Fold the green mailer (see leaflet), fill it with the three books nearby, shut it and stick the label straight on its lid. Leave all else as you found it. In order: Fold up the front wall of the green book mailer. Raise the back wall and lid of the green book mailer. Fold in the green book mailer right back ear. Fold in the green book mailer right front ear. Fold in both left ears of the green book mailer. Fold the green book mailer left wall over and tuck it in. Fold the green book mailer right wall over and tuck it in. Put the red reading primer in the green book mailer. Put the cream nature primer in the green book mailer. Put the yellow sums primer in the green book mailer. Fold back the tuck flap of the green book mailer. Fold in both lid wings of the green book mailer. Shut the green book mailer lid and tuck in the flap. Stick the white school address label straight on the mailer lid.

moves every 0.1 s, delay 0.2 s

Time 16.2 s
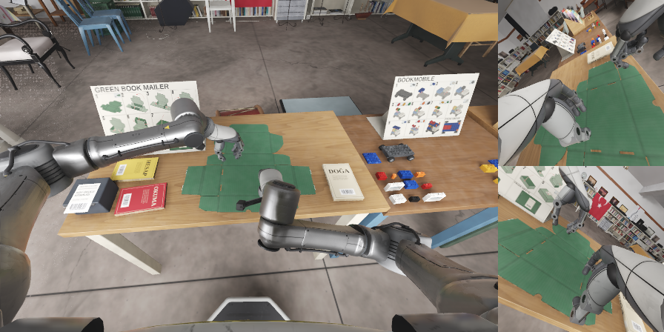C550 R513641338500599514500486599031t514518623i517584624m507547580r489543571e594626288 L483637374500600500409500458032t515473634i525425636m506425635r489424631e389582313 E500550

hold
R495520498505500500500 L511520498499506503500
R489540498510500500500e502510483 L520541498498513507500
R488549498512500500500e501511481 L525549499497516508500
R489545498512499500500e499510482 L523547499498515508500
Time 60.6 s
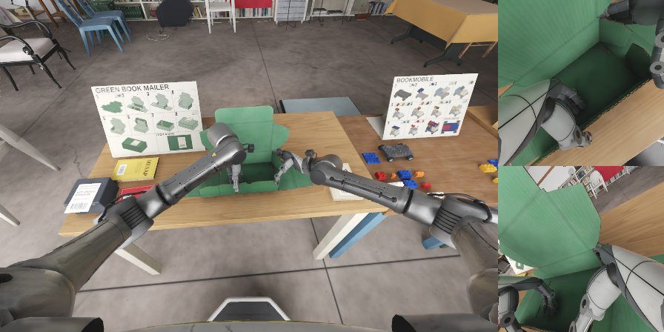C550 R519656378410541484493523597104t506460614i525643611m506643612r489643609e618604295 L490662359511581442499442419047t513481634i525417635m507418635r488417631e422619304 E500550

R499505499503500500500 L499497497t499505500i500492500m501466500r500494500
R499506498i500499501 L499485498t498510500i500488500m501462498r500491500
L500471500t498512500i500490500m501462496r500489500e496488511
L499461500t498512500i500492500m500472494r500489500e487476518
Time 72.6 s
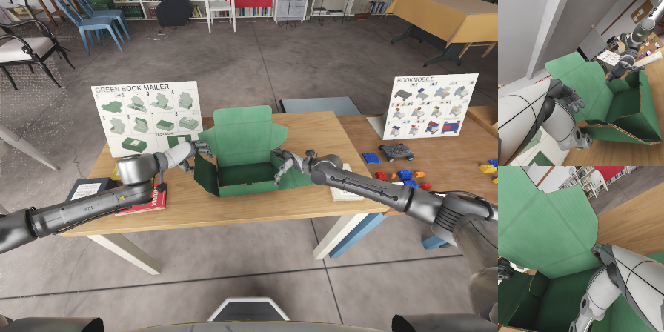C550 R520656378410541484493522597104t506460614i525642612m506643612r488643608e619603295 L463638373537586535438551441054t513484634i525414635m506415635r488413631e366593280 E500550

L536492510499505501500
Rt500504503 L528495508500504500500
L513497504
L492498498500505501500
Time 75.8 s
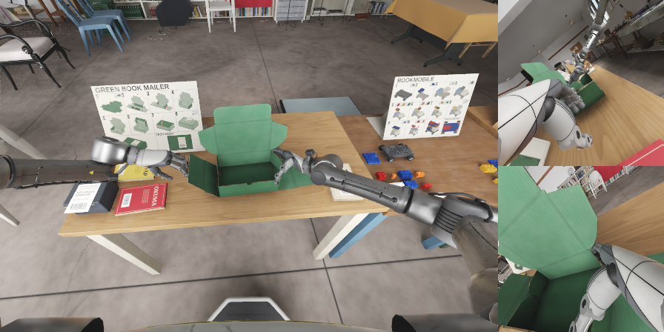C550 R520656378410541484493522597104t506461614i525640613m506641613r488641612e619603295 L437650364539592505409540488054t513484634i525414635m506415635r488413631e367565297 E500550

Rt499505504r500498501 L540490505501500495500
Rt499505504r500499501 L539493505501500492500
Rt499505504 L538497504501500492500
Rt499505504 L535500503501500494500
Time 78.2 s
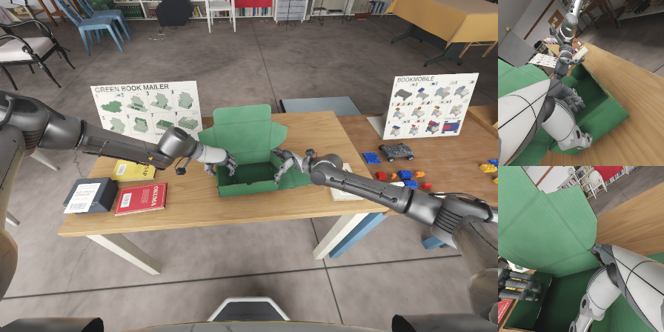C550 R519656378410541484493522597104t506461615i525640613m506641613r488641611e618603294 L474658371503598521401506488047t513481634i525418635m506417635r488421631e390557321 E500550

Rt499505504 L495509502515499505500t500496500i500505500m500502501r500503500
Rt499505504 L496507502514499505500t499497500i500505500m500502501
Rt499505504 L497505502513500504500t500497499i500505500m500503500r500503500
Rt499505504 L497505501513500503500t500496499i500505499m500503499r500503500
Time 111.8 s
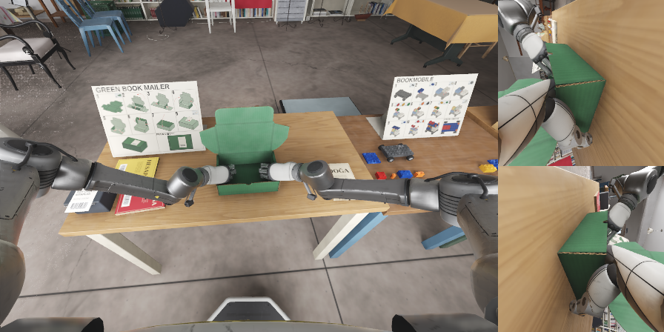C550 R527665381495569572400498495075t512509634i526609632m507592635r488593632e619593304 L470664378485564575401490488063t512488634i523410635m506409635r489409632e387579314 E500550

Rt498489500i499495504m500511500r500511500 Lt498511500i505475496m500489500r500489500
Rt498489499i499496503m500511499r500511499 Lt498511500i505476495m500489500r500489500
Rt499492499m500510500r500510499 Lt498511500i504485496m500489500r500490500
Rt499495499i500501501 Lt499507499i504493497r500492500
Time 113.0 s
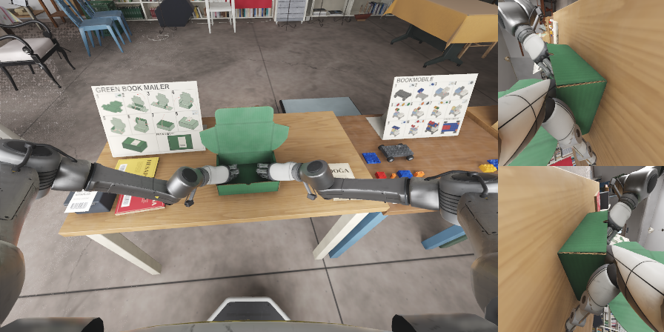C550 R527665381495569572400498495104t509490633i525613635m507612636r488613631e619592305 L470664378486565575401491489104t509510633i525383633m506388636r489387632e386579313 E500550

R499499499506497501500 L498494497499501500500i502513504
R500487496505497501500 L498484493498501498500i502511503
R499471491499496501500 L499472487493501496500i501507502
R501459485491497501500 L498464482488501494500i499493498
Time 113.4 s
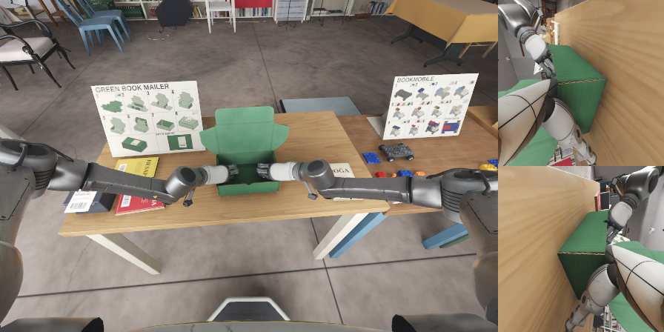C550 R527663379495569572400499494104t509490633i525612635m507613636r488613631e620590303 L469661375488566574401493490100t509510633i526399638m506388636r489387632e383576311 E500550

R509459484486497499500 L493464481485499492500i499488497
R518465486483498498500 L489470482485496491500i499488497
R532475491482499498500 L483480486487491491500
R544486495482501498500 L479489489489487492500e484488486
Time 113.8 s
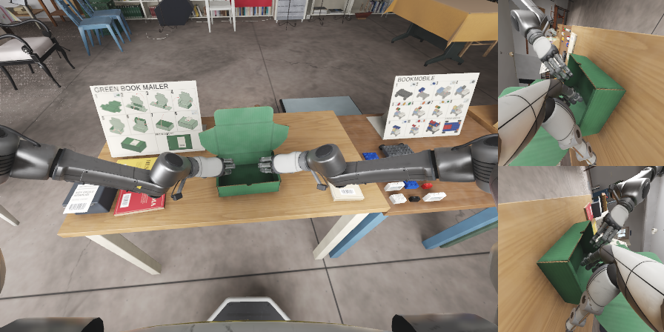C550 R532647372492583556401498490104t509490633i525613635m507613636r488613631e624563311 L466647367495582558401503487104t509510633i525388635m506388636r489387632e376561309 E500550

R551494497483502497500 L477494492492484493500e485494485
R553497499485502497500 L475497493494483494500
R553498499485502497500 L474500493494482494500
R553499498485502497500 L474500493495482495500
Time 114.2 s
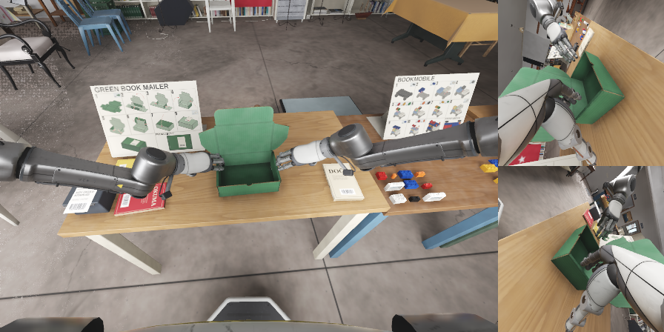C550 R550645370495592538400498492104t509490633i525612635m507613636r488613631e628548308 L457645363492588547406510466104t509510633i525388635m506388636r489387632e368558301 E500550

R552499499486502497500 L474500494495483495500
R553499499486502497500 L473500493495483495500
R553499499485502496500 L474499494495483495500
R553499499485502496500 L474499493495483494500e491498486
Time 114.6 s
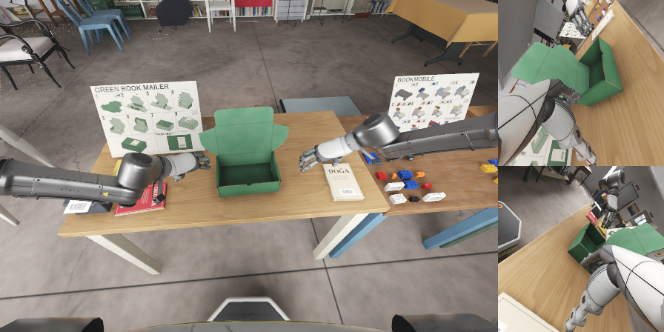C550 R572645369499598519400500494104t509490633i525612635m507613636r488613631e630541306 L446645360489592537420513442104t509510633i525388635m506388636r489387632e362559293 E500550

R552499499486502496500e498508503 L473500494495482494500e491495487
R550499498486502497500e499515502 L474500493495482495500e492497487
R535500498490502497500e498513503 L474499493494483495500e492497486
R514499499e497506504 L473499493494483495500e493496487
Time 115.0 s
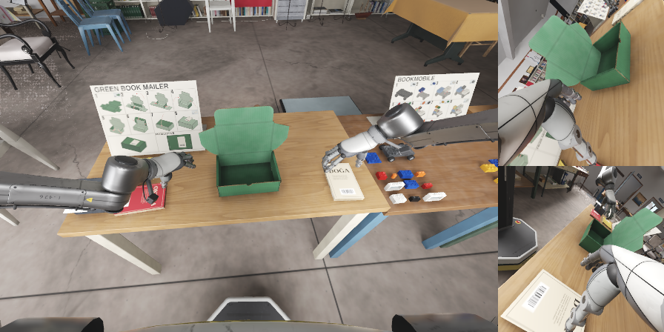C550 R593645368503600499400503495104t509490633i525612635m507613636r488613631e630543306 L434645357489596526439514422104t509510633i525388635m506388636r489387632e358557286 E500550

L473499494495482495500e493493488
R500498499 L473500493495482495500e494493489
L472500493495483495500e494493488
L473500494495483494500e495492490
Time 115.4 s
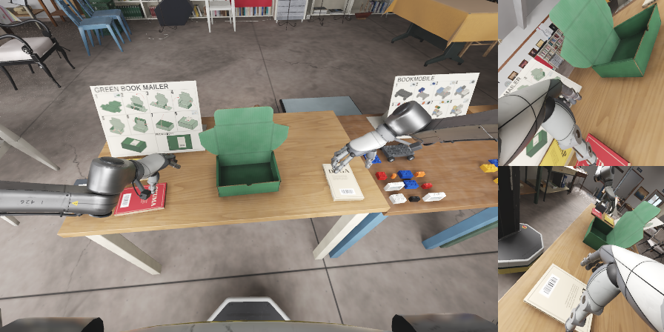C550 R597645368505600495400504496104t509490633i525612635m507613636r488613631e630544306 L423645355491598515462511408104t509510633i525388635m506388636r489387632e354554280 E500550

L473500494495483494500e495494489
L474499493494483495500e495493491
L473499493494482495500
L473499493495482495500
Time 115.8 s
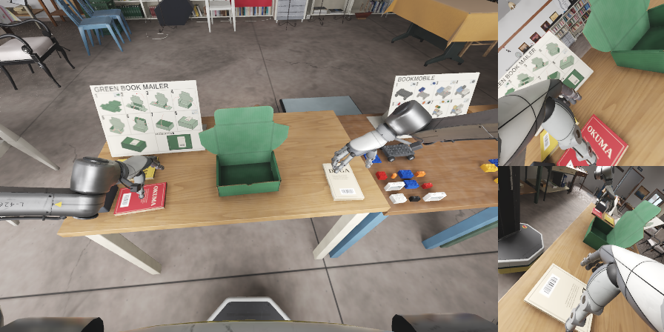C550 R597645368505600495400505496104t509490633i525612635m507613636r488613631e629544306 L412645352497600505488505401104t509510633i525388635m506388636r489387632e352550274 E500550

L473499493495483495500
L474499493495484495500
L484500495497489497500
L494499498
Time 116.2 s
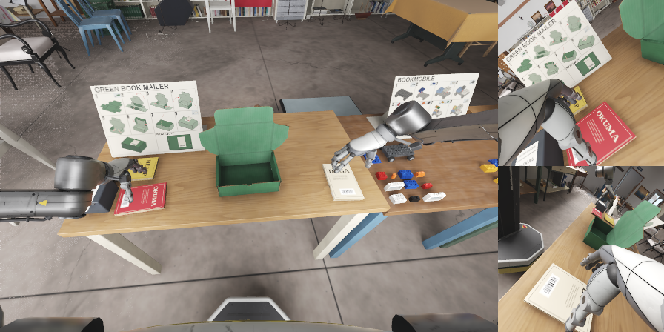C550 R597645368505600495400505496104t509490633i525612635m507613636r488613631e629544306 L400645349505600498514497401104t509510633i525388635m506388636r489387632e350547269 E500550

hold
hold
hold
hold
hold
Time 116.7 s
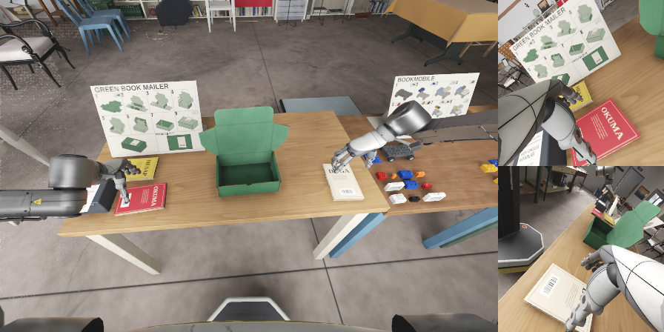C550 R597645368505600495400505496104t509490633i525612635m507613636r488613631e629544306 L399645349506600497517496402104t509510633i525388635m506388636r489387632e350546268 E500550

R501499498 L500499498
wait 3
L500500499t500501500i500499500
Lt499507497i500491496m500495497r500498499
Lt498518491i500480488m500484491r500492495
Lt497523486i500473480m500476483r500481488
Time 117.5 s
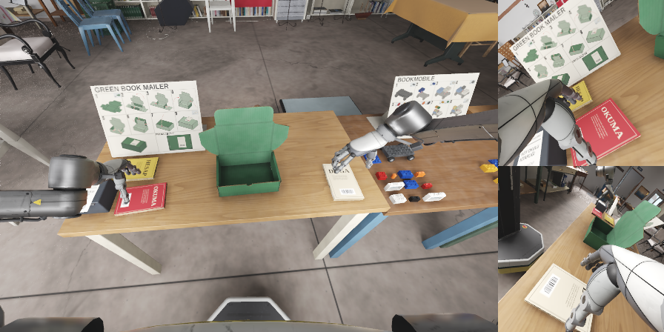C550 R597645368505600495400505496104t509490633i525612635m507613636r488613631e630544306 L399645348506600497517496402104t508514631i525385634m506385634r489386631e350546268 E500550

Lt498521485i500478480m500477482r500475481
Lt499513489m500487488r500482485
Lm500492492r500492491
Lr500495494
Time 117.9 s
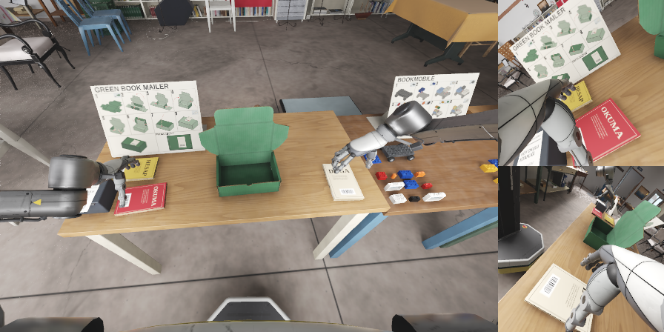C550 R597645368505600495400505496104t509490633i525612635m507613636r488613631e630544306 L399645348506600497517496402104t506537616i525359613m506361616r489362614e350546268 E500550

Lr500496496
Lm500504507
Lm501504507
Lm501507507
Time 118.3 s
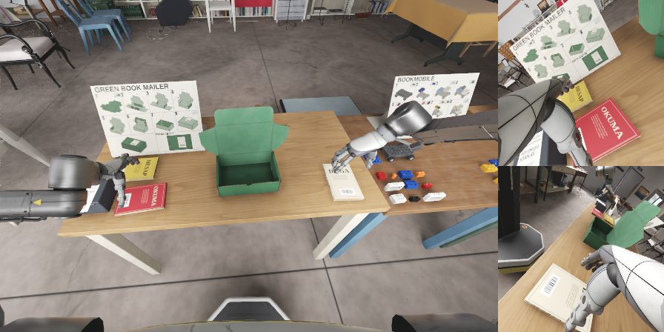C550 R597645368505600495400505496104t509490633i525612635m507613636r488613631e630544306 L399645348506600497517496402104t506538616i525358612m506358614r489357609e350546268 E500550

Lm502509507
Lm502510506
Lm499515505
Lm496516504
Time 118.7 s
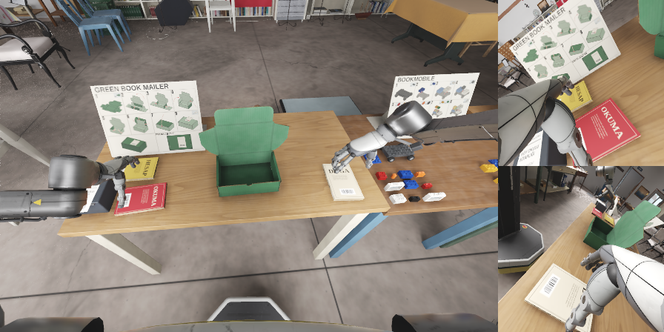C550 R597645368505600495400505496104t509490633i525612635m507613636r488613631e630544306 L399645348506600497517496402104t506538616i525358612m508368624r489357608e350546268 E500550

Lm496516504
Lm498516502
Lm500516501
Lm500515500
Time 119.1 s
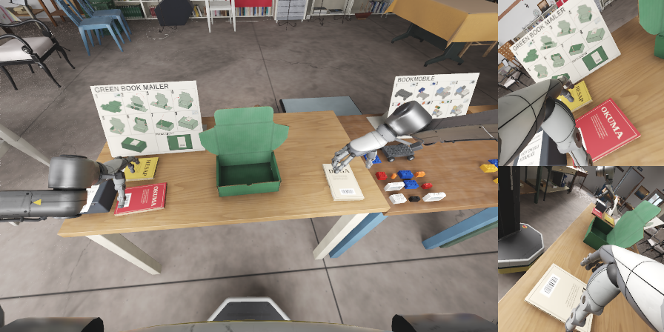C550 R597645368505600495400505496104t509490633i525612635m507613636r488613631e630544306 L399645348506600497517496402104t506538616i525358612m504391628r489357608e350546268 E500550

Lm500515499
Lm500515498
L500508498m500512498
L500528498m500511497
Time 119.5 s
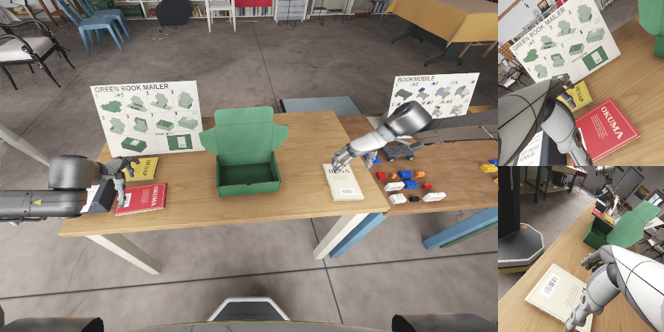C550 R597645368505600495400505496104t509490633i525612635m507613636r488613631e630544306 L399645348506600497517496402104t506538616i525358612m505408627r489357608e350546268 E500550

L500541498500499500500m500511497e505527514
L499540498m500511496e505528511
L500532498m500510496e504524507
L500525497500500500500m500510495
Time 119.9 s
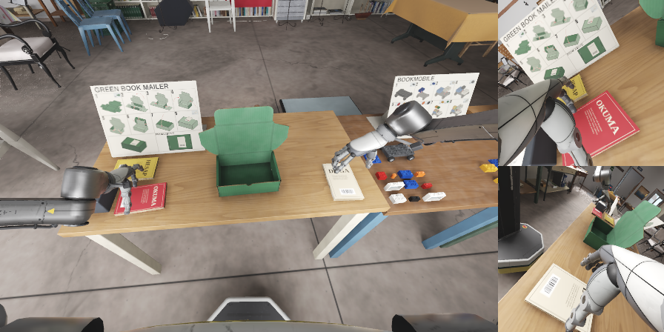C550 R597645368505600495400505496104t509490633i525612635m507613636r488613631e630544306 L399659348506600497518496402104t506538616i525358612m505423624r489357608e351556272 E500550

L500516498m501510495
L500508499m501509494
Lm500509494
Lm500508494
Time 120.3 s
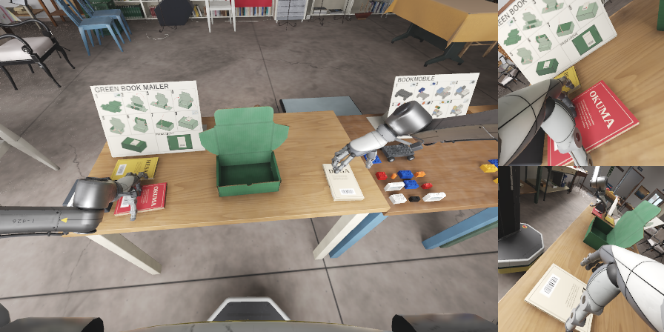C550 R597645368505600495400505496104t509490633i525612635m507613636r488613631e630544306 L398667348506600497518496402104t506538616i525358612m505434617r489357608e352561273 E500550

Lm500508493
Lt500494507i502504505m500506501r497503505
R500499499 Lt501484512m500506501r499503505
Li503504505m500506497r499508506
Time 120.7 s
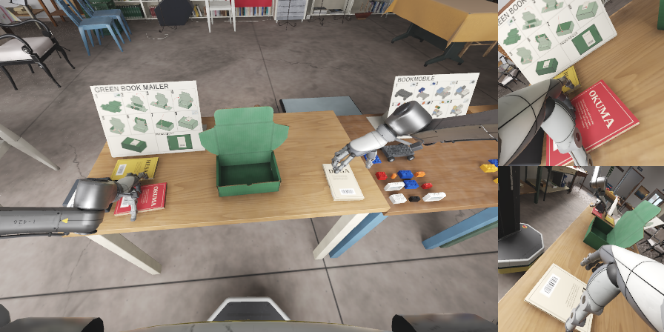C550 R597645368505600495400505496104t509490633i525612635m507613636r488613631e630544306 L399668347506600497518496402104t506537617i525358613m505445610r488357609e352562273 E500550

Lt501488507i501505505m500506500r501511507
Lt501492504i500506505m500507492r500511506
Lt501491503i500507505m500506492r500509505
Lt501490503i500508505m500506492r500508505
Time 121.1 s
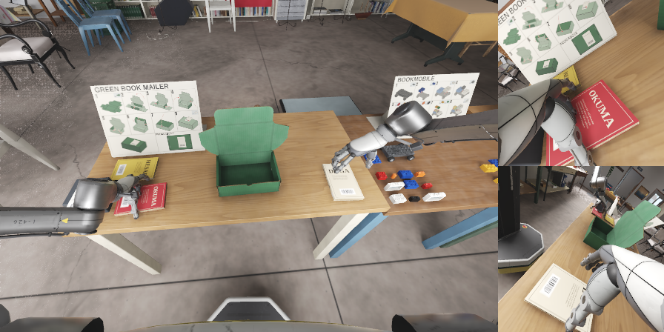C550 R597645368505600495400505496104t509490633i525612635m507613636r488613631e630544306 L399668348506600497518496402095t508520629i528365620m505452610r487369618e352562273 E500550

Lt501490503i499508505m500505492r501508505
Lt501491502i499508504m500505491r501508504
Lt502489501i499508504m501505491r501509504
Lt502486501i499508504m501504491r500509504
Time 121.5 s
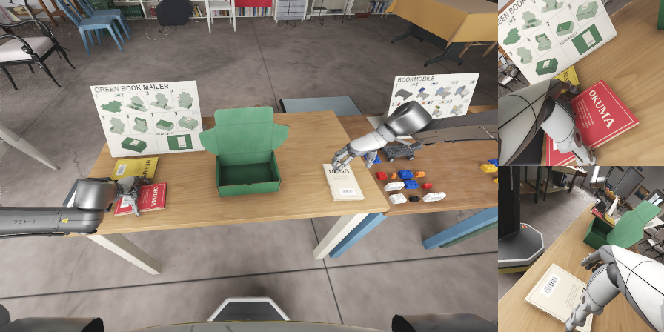C550 R597645368505600495400505496104t509490633i525612635m507613636r488613631e630544306 L399668348506600497518496402075t509508633i527375626m505459597r488379624e352562273 E500550

Lt503482501i499507504m500503492r500509504
Lt503480500i500508504m500503491
L500494499t504478500i500510504m500502491
L501483498t504475499m500501492
